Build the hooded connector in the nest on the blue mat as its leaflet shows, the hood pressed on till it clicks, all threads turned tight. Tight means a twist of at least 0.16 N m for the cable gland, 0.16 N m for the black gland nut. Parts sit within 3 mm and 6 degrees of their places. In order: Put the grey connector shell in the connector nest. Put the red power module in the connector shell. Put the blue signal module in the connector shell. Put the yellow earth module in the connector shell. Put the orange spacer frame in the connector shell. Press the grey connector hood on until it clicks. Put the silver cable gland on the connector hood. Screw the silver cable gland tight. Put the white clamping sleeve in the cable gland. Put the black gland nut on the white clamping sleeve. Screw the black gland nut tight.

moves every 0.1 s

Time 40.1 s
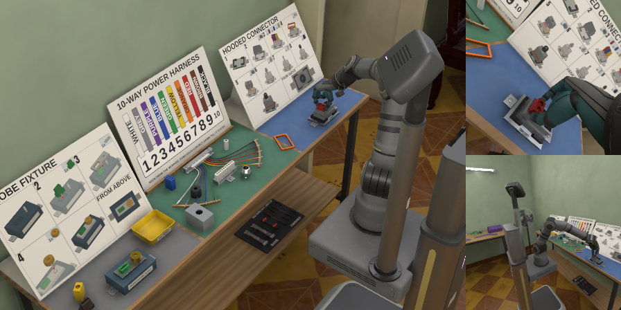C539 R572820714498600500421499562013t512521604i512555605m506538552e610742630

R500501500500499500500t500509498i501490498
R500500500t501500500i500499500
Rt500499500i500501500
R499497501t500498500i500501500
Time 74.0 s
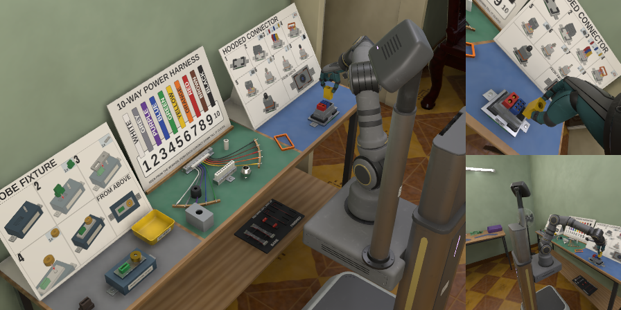C539 R578808722500600500422500562012t512523604i512558605m505538552e588740634

R501503499
R501505500
R500505500
R500506500
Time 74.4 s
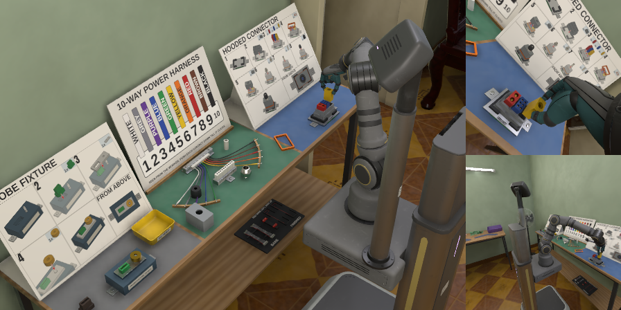C539 R578809722500600499421501561012t512523604i512558605m505538552e588740635

R500506500
R500506500
R500506501
R500506501
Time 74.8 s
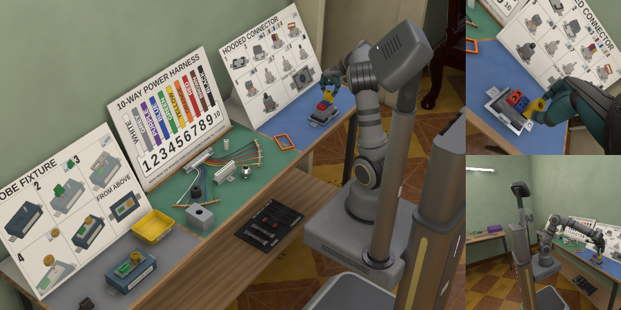C539 R578811722500600499421500562012t512523604i512558605m505538552e588740635

R500506500
R500505500
R500504500
R499502501
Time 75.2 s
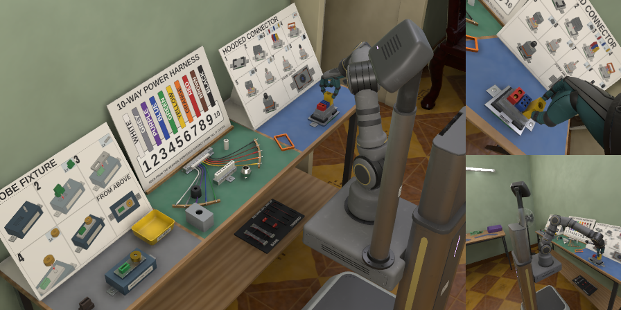C539 R579813722500600499421501562012t512523604i512558605m505538552e588741636

R499501501t500517494
hold
R499500500
R499501499
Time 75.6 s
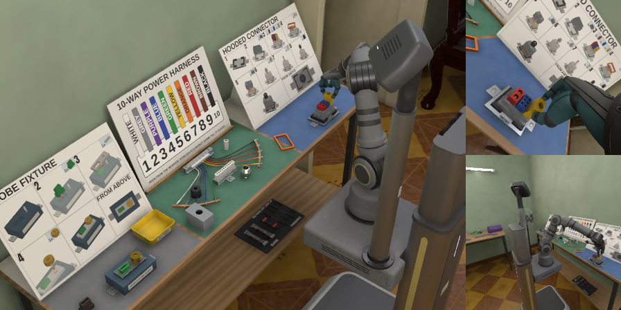C539 R578814722500600499421501562012t511523604i512557605m505538552e587741636

R500501499
hold
R501501500
R501501500
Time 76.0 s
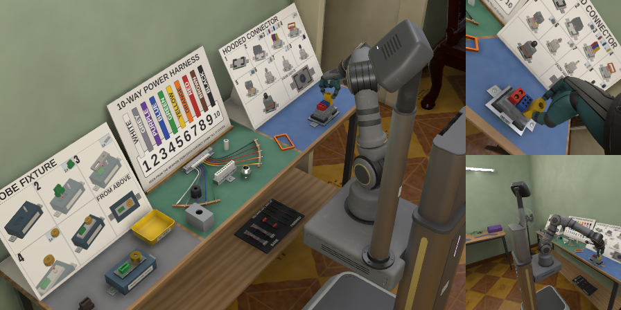C539 R578814722500600499421500562012t511523604i512558605m505538552e588741636

R501501501
hold
R500502501
R500504500
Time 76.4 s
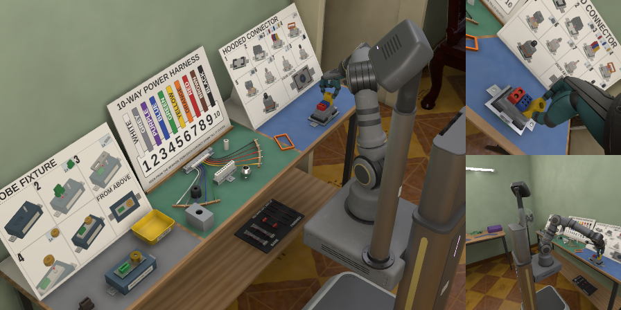C539 R579814722500600499421500562012t511523604i512558605m505538552e587741636

R499506500
R499508500
R500507500
R500507500
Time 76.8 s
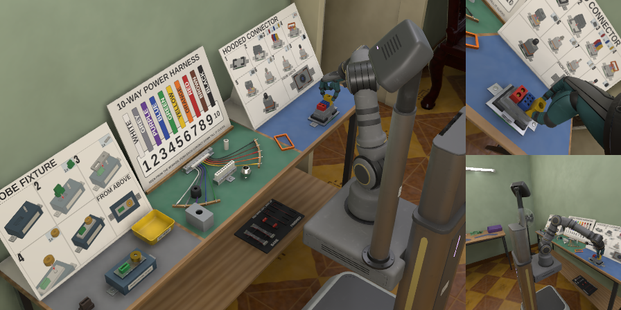C539 R578816722500600499421500562012t512523604i512558605m505538552e587741637

R500506500
R500506500
R500506500
R500507500
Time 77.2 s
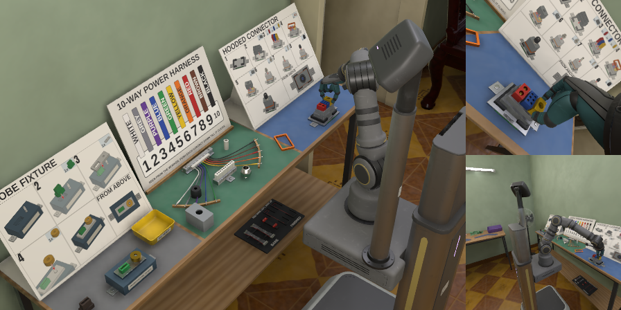C539 R578819722500600499421500562012t512523604i512558605m505538552e587741638

R500506501
hold
hold
R500500500500499500500t501514496i502486496
Rt500505499i501494499
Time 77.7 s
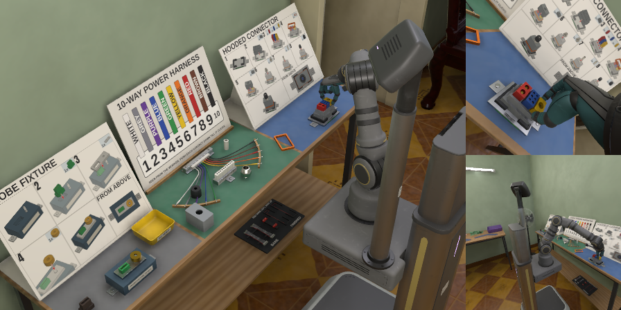C539 R578820722500600499421500562012t512523604i512558605m505538552e587742638

Rt500499500i500501500
R500499501t500499500i500501500
R500496501t500498500i500501500
R500492501t500498500i500502500
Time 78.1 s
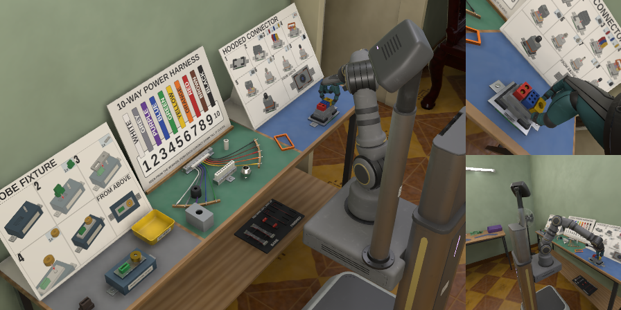C539 R579819722500600499421500561015t512521604i512560605m505538552e587742638

R500488500t500494500i500505500m500500501
R500486500t500488500i500511500m500499505
R500490500t501487500i501511500
Rm500500505
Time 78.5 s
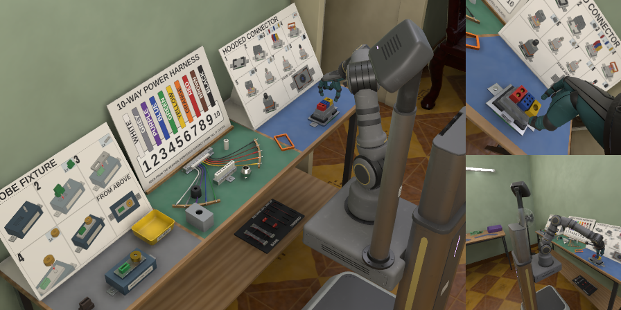C539 R579815722500600499421500561030t512511604i512569605m505537556e588741637

Rt501495500m500500505
Ri500501500m500500505
hold
hold
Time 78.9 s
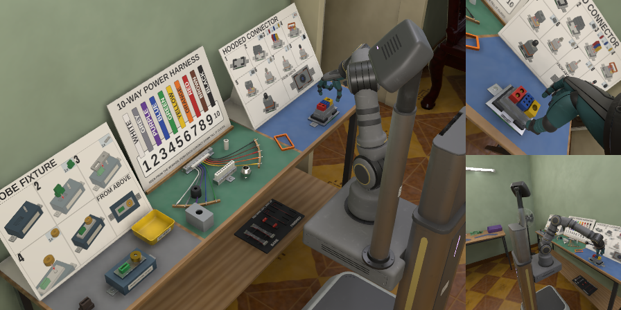C539 R579815722500600499421500561036t513506604i513573605m505537562e588741637

Rt500498501i500503501m500500504
Rt500493501i502508501m499501518
Rt500488500i504511500m498519535
Rt500487498i505512498m498546537
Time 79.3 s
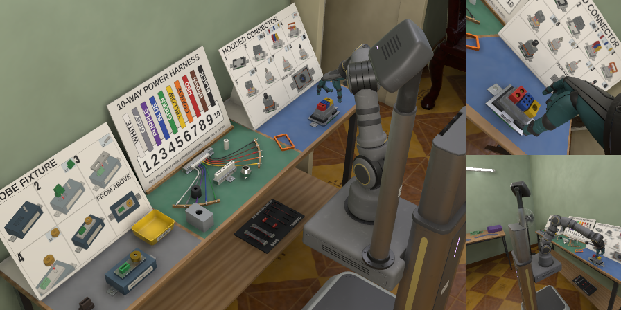C539 R579815722500600499421500561054t513497605i515582606m504544590e588741637

Rt500490498i503509498m499545524
Rm500535508
Rm500517501
Rm500508499
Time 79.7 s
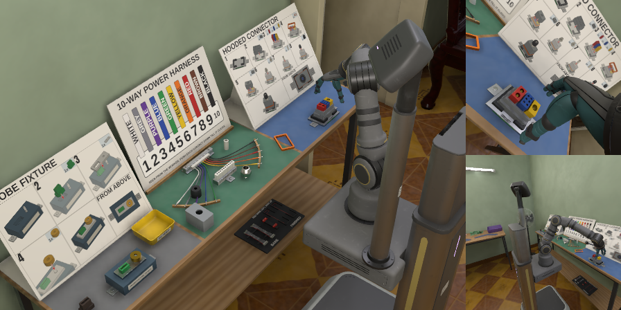C539 R579815722500600499421500561080t512489603i517590604m503588606e588741637

hold
hold
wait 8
R494494495500497500500t500508501i500494501m500496500
R487490488500492500500t500510501i500488501m500491500
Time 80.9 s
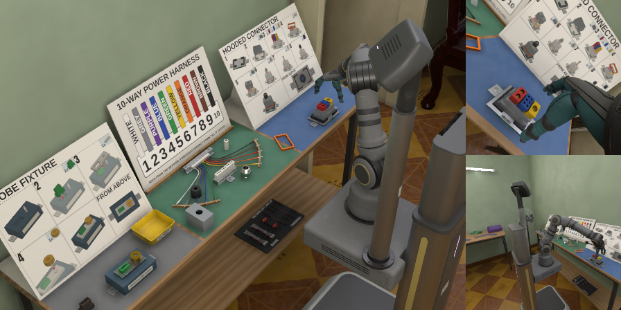C539 R578814721500600499420500559080t513493604i517586605m503588605e588741636

R476490477500484501500t500509501i500492501m500487500
R466496467500477501500t500507500i500494500m500494500
R460502461500472501500t500505500i500496500m500494500
R457505458500470500500t500506500m500499500
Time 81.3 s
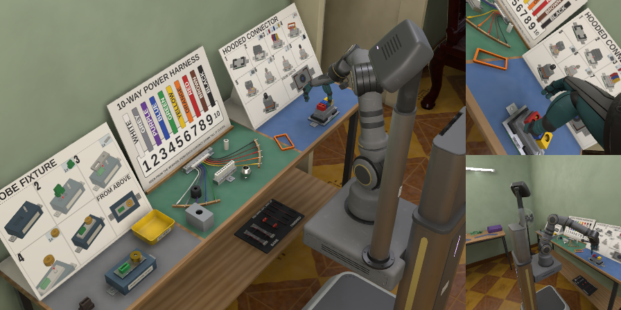C539 R566813709499600500406499535062t513502604i517577605m503577605e589738631

R457508458500470501500t500502500m500498500
R456511458500469501500m500499500
R457514458500470501500t500499500
R458516459500470501500
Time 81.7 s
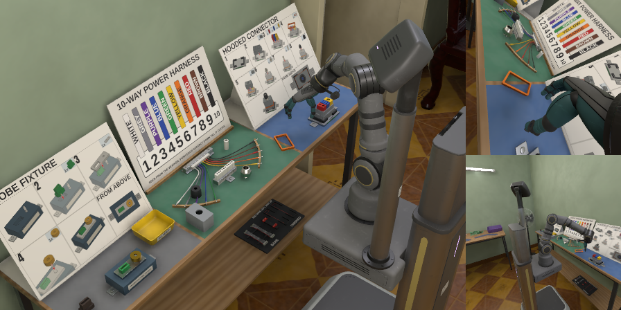C539 R551817694499600500400499498060t513503604i517576605m503576605e589737628

R461518462500473501500
R466520467499477501500
R475521476499483501500
R485519485499489500500
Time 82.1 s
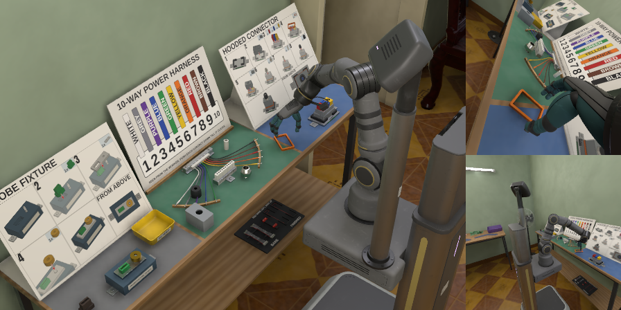C539 R539824682498600499404498471060t513503604i517576605m503576605e585738629

R493513493500494500500
hold
hold
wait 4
R499503500t500501500m500499500
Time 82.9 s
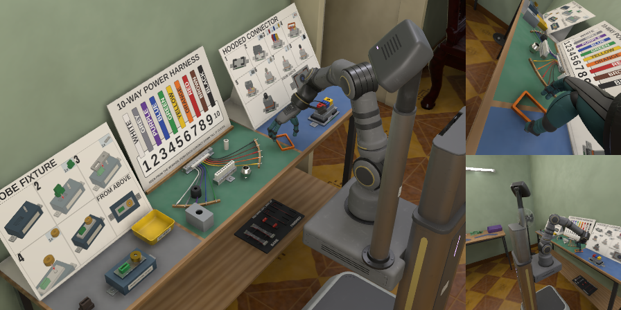C539 R538826681498600499405498468060t513503604i517576605m503576605e584739630

R499507500t500507500i500496500m500498500
R499511500t500503500i500498500m500498500
R499512500t500504500i500497500
R499511500t500511500i500493500m500495500
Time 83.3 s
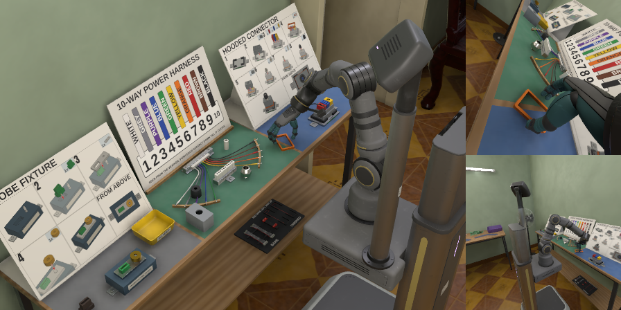C539 R538830681498600499405498468054t513507604i517573605m503574605e582740631

R500508500t500501500i500499500m500499500
Rt500498500i501500500m500498500
Rt500494500
Rt500494500
Rt500494500
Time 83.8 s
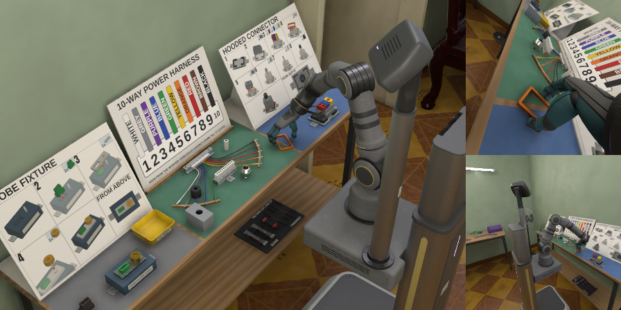C539 R538831681498600499405498468049t513509604i518571605m503572605e582740632

Rt500494500
Rt500501500i500497500m500497500
R500501501500501500500t500505500i499495500m500495500
Ri499495500
R500501500500501501500t500505500i500495500m500495500
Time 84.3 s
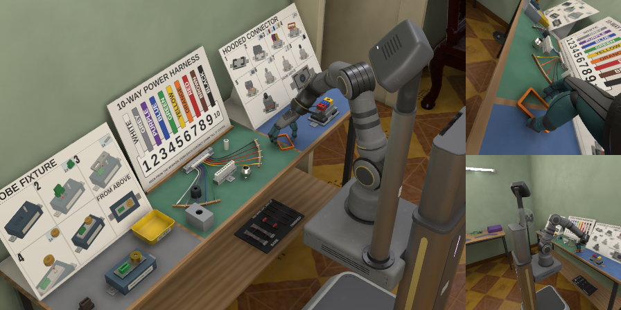C539 R538831681498600500405498469045t513509604i517567605m503567605e582740632

Rt500505500i500495500m500495500
Rt500501500i501500500m500495500
Rt500503500i500499500m500501500
Rt501508500i500496500m500500499
Rt501513499i499493499m500498499
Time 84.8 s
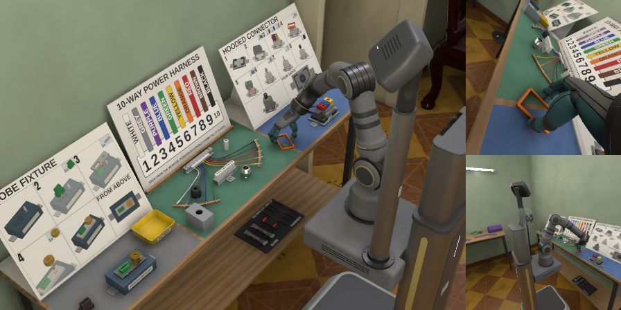C539 R538831681498600500405498469044t512509604i518565605m503566605e582740631

hold
Rt501513499i500493499m500496500
hold
R500500501
R500489501
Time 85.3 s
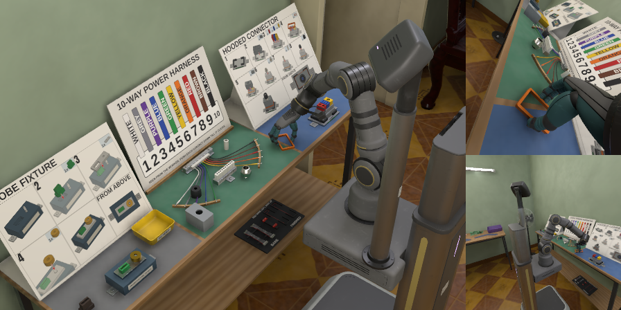C539 R538831681498600500405498469042t512510605i518564605m503565605e582740631

R503476504499502500500
R513464513499510500500
R524460524500519500500
R534464534500526500500
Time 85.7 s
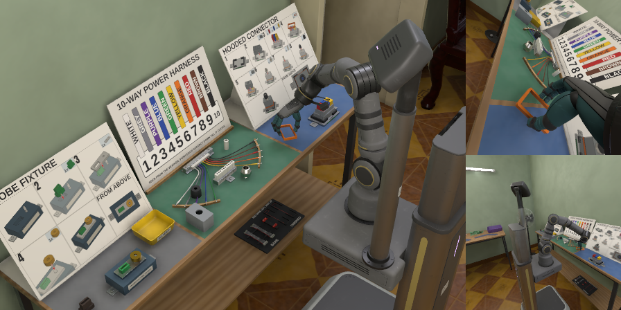C539 R542821685498600499402498479041t513510605i518564605m503565605e587738628

R539471538500530500500
R542479541500532500500
R543484542500534500500
R543489542500534500500
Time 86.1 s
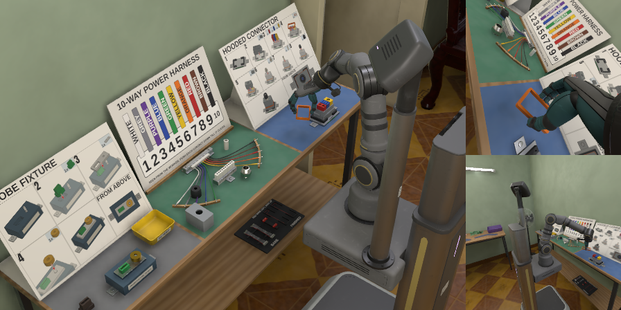C539 R556812699497600500402497517041t513511605i518564605m503565605e591737626

R542492542500534500500
R540497540500532500500
R536502536501528499500
R525510525501520499500
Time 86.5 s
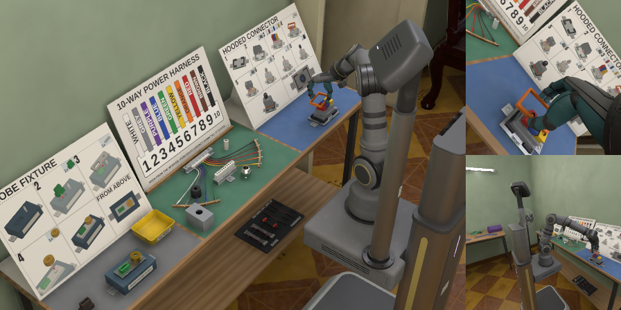C539 R570810714497600501416497554041t513511605i518564605m503565605e592737628

R515515515501512499500e492504509
R506513506500505500500
hold
hold
